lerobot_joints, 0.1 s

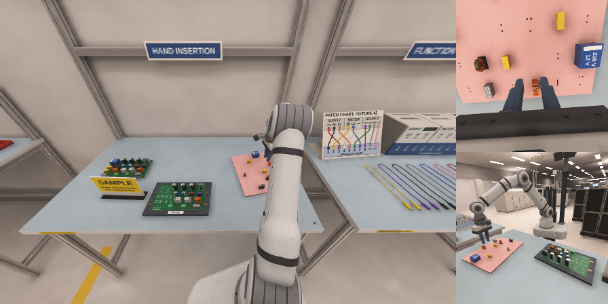R joints 30 39 84 1 58 65, 593 -302 83, 0 1 -100, 100 -10 0, 26. Torso joints 474. Base. Head -17 38. Camera 6 124 658, 75 -24 -61, -30 -95 0
{"j1.pos": 29.7, "j2.pos": 38.8, "j3.pos": 83.5, "j4.pos": 0.6, "j5.pos": 57.8, "j6.pos": 65.4, "grip.pos": 24, "t1.pos": 473.6, "forward.pos": 0.0, "left.pos": 0.0, "turn_left.pos": 0.0, "pan.pos": -17.4, "tilt.pos": 37.8}

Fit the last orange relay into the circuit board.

{"j1.pos": 32.1, "j2.pos": 41.6, "j3.pos": 80.2, "j4.pos": 0.3, "j5.pos": 58.2, "j6.pos": 63.3, "grip.pos": 24, "t1.pos": 473.7, "forward.pos": 0.0, "left.pos": 0.0, "turn_left.pos": 0.0, "pan.pos": -17.4, "tilt.pos": 37.8}
